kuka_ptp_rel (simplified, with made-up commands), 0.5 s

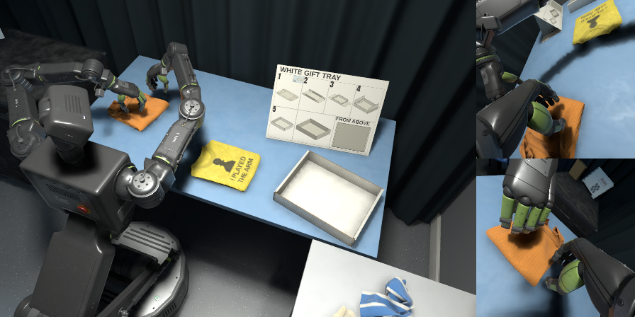R joints 97 4 -79 44 116 -82 -55, 562 45 894, 0 -1 -100, -12 99 -1, 36, tips 15 21 124, 21 72 125, 4 72 125, -12 73 122, -27 75 109. L joints 105 48 -87 119 -85 63 -162, 413 80 895, 0 1 -100, -56 83 1, 37, tips 15 -21 124, 21 -73 125, 4 -72 125, -13 -73 122, -27 -75 109. Torso joints 228. Base. Camera -430 -689 1892, 59 22 -78, 36 -93 1

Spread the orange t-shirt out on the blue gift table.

R: PTP_REL {A1 -1.37, A2 4.86, A3 -3.44, A4 10.21, A5 -1.34, A6 8.37, A7 10.26}
R: GRIP(24.1)
R: SET_thumb({thumb_x 0.9, thumb_y 9.2, thumb_z -0.9})
R: SET_index({index_x 0.0, index_y -7.2, index_z -0.5})
R: SET_middle({middle_x 0.2, middle_y -6.4, middle_z -0.5})
R: SET_ring({ring_x 0.0, ring_y -4.8, ring_z 0.1})
R: SET_little({little_x 0.3, little_y -5.4, little_z -0.1})
L: PTP_REL {A1 -2.35, A2 -0.24, A3 -1.39, A4 1.13, A5 -3.25, A6 -2.02, A7 0.29}
L: GRIP(26.0)
L: SET_thumb({thumb_x 0.5, thumb_y -9.7, thumb_z -1.0})
L: SET_index({index_x 0.4, index_y 5.5, index_z -0.2})
L: SET_middle({middle_x 0.0, middle_y 3.9, middle_z 0.0})
L: SET_ring({ring_x 0.1, ring_y 4.4, ring_z -0.4})
L: SET_little({little_x 0.4, little_y 4.4, little_z 0.0})
SET_torso({t1 2.3})
